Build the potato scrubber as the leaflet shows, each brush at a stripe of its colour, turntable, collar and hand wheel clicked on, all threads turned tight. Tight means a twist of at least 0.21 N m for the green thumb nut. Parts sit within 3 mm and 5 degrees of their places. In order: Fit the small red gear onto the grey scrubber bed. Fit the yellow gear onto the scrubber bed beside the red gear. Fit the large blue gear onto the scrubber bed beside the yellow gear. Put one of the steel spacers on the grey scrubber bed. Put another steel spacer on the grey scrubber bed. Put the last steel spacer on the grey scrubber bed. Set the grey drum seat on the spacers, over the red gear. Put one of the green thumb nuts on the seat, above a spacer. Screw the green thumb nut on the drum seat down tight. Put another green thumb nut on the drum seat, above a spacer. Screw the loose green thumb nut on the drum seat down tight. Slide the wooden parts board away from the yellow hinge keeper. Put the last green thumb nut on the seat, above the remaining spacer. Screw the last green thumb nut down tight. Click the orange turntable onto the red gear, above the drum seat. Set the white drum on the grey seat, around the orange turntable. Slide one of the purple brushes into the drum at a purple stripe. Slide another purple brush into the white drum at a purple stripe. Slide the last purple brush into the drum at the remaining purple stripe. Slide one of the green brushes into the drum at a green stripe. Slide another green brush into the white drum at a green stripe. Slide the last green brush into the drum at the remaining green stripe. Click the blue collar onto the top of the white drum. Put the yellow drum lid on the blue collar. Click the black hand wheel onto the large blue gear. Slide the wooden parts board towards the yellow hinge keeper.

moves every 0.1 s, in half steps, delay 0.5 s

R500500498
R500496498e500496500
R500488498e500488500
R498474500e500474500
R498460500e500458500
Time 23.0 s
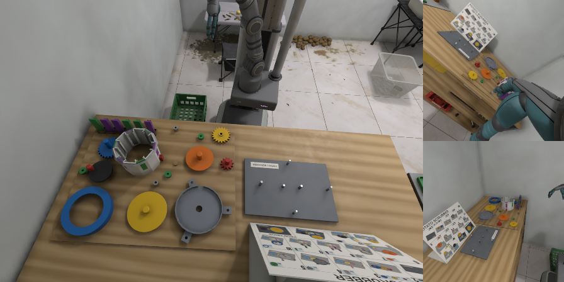C560 R504623450500600500477500403081t513490603i518589604m503590605e550640491

R498444500e490450496
R498430498e470452488
R498428498e466450486
R498432498e474448490
R500440498e496442498
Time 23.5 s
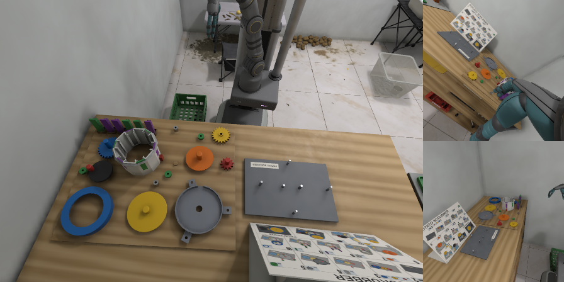C560 R505622450500600500477500403081t513490603i518589604m503590605e550639491

R500442498e502440500
R500442498e502440500
R498442498e504440502
R498440498e496442500
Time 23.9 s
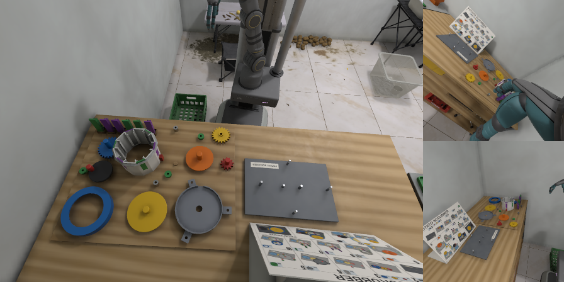C560 R504612450500600500477500403081t513490603i518589604m503590605e547631490

R498442500e504440502
R500442500e502440502
R500440498e498442498
R500440498e496442498
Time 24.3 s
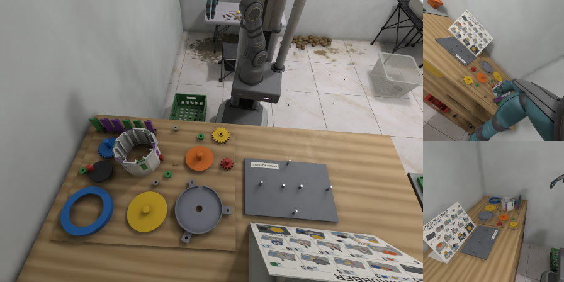C560 R505603450500600500477500403081t513490603i518589604m503590605e546623490

R498442498e500442500
R498444498e506440502
R498444498e510438504
R500450498e524432510
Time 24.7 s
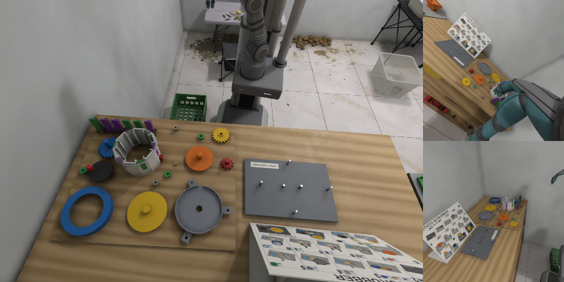C560 R504593450500600500477500403081t513490603i518589604m503590605e546611490

R500460498e528440512
R500474500e524458510
hold
hold
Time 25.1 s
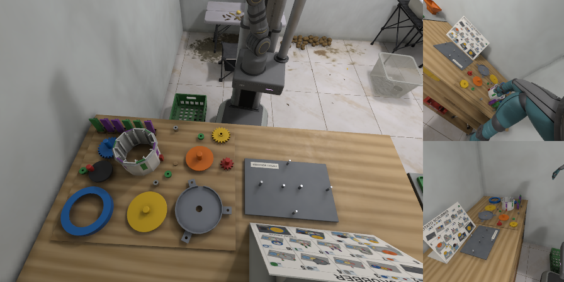C560 R504585450500600500477500403081t513490603i518589604m503590605e546605490

hold
hold
B502500501
B509498503
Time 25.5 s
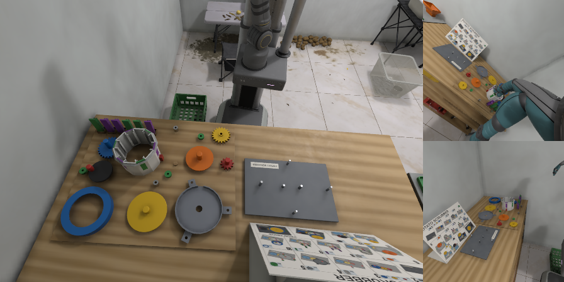C560 R505578450500600500477500403081t513490603i518589604m503590605e550595491

B521495506
B535491509
B547489513
B556487516
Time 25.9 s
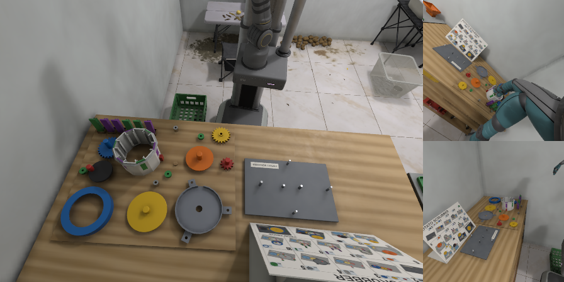C560 R504578450500600500477500403081t513490603i518589604m503590605e550595491

B563486518
B568485519
B569485520
B568485519
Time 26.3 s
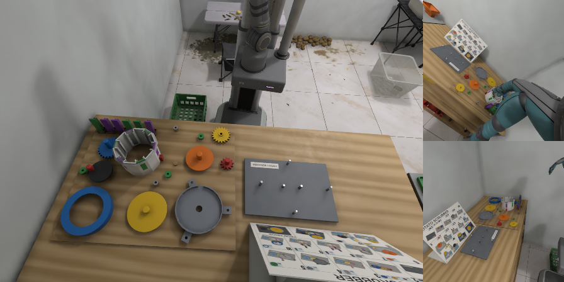C560 R501578441500600500479500402081t513490603i518589604m503590605e547595484

B563486518
R500500500 B556487516
B547490514
B536492510
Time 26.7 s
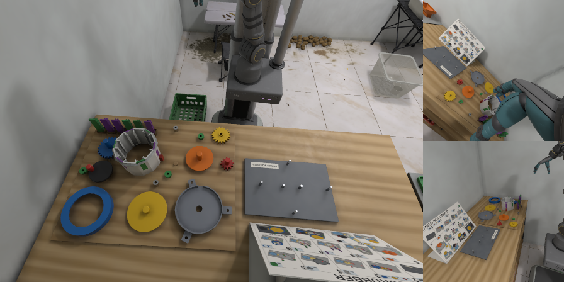C560 R494578414500600500484500401081t513490603i518589604m503590605e538595461

B523495506
hold
hold
hold
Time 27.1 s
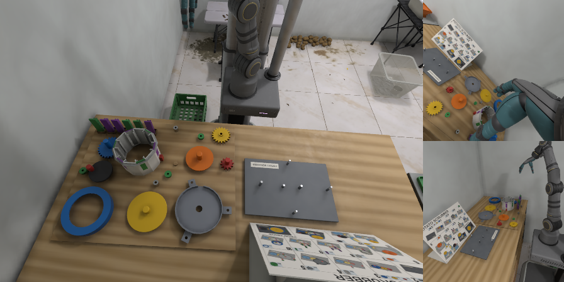C560 R488578388500600500489500401081t513490603i518589604m503590605e529595437

hold
hold
hold
Rt500497499i500504498m500502499
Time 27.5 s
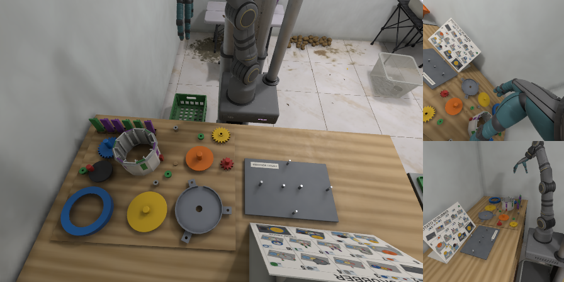C560 R486578379500600500490500400081t513490603i518589604m503590605e527595426

Rt500490495i500512494m500508496
Rt499484491i500518489m500515491
Rt499483487i500519486m500518487
Rt498488490m500514489
Rt499493493
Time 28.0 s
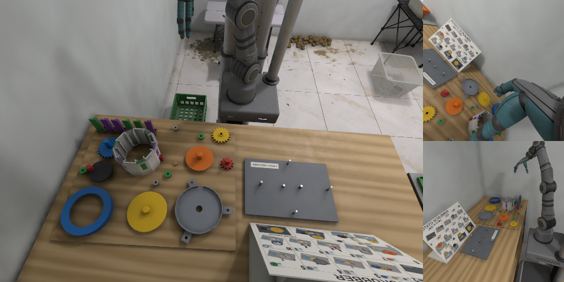C560 R487578380500600500490500400081t513490603i518589604m503590605e527595427

Rt501497496
Rt502498498
R500504496500498500500t502502503i500497503m500497503
R506520488500492500500t501508507i500491507m500491507
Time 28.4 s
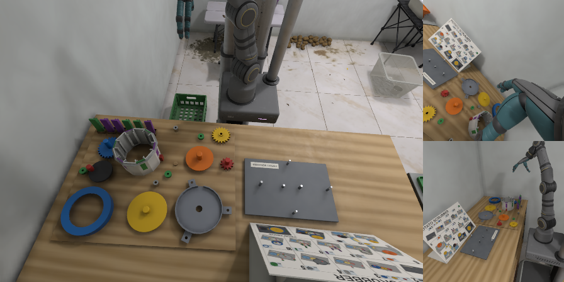C560 R487578380500600500490500400081t512474594i518606595m503605596e527595427

R514544476500486500500t500511509i500489509m500488509
R524576464500476500500t500510507i500488508m500488508
R532602454500470500500i500488508m500488508
R536620448500466500500t500504503i500488507m500488506
R538630444500464500500t500504502i500488505m500488504
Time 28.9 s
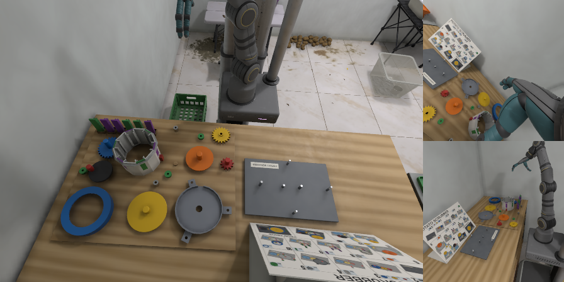C560 R487578379500600500491500400081t513470590i518609591m503609592e527594427

R538634444500464500500t500505503i500486503m500488502
R538634444500464500500t500507503m500494500
R538634444500464500500t500507503m500495500
R538634444500464500500t500510503m500497500
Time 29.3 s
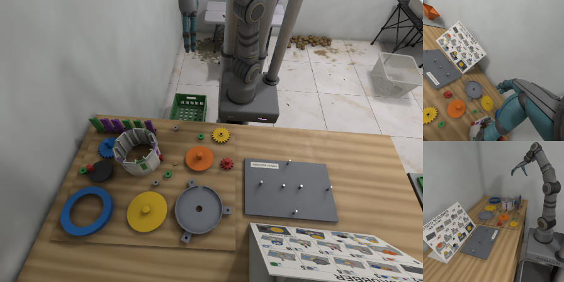C560 R489587375500600500500500400081t513480598i518597600m503597601e535593432

R538634444500464500500t500505501i500499500m500499500
R536634446500464500500t500516503i500488501m500494500
R536632446500464500500t500505501i500501500m500499500
R536632446500464500500t500514502i500494501m500496500
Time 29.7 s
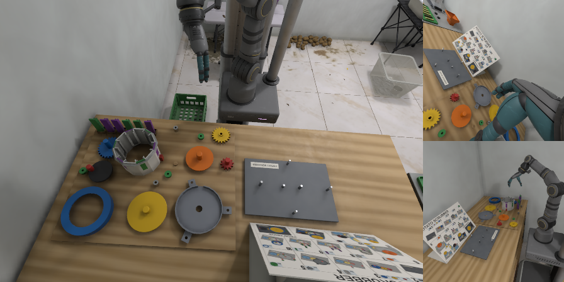C560 R495607367500600500519500402081t513486602i518581605m503583605e541593437

R538632446500464500500t500499499i500506499m500502500
R536632446500464500500
R538634446500464500500i500505499
R536634446500464500500
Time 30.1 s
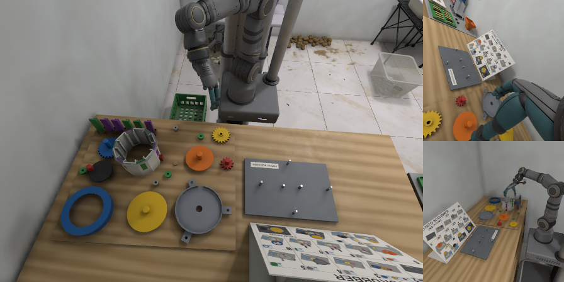C560 R501627359500600500537500407071t513495604i518577606m503580605e541593437

R536634446500464500500
R536632448500466500500
R534628448500466500500
R532620452498470500500
